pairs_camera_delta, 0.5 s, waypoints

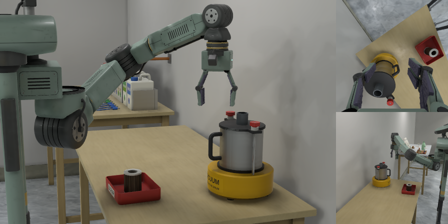R 144 -34 1431, 1 98 20, -96 -5 27, 80. Base. Camera 557, 0 -98 -19

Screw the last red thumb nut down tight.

position x=-20 y=+2 z=-6 rotation rx=-0.4 ry=-0.1 rz=+0.6 | base forward=+0 left=+0 turn_left=+0.0
